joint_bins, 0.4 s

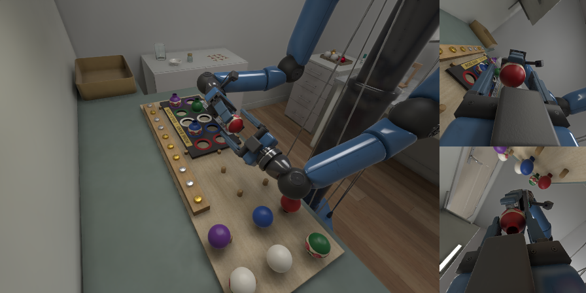R joints 29 1 87 84 -99 43, 473 -181 185, 33 94 -9, -69 17 -71, 53. L joints -23 19 53 106 -76 -66, 474 -174 183, -7 -98 17, -68 17 71, 75. Torso joints 808. Base. Camera 836 130 511, -53 -53 -66, -74 67 7

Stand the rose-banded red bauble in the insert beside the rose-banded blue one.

140 130 146 102 114 137 128 146 115 170 86 129 166 205 128 128 128 128
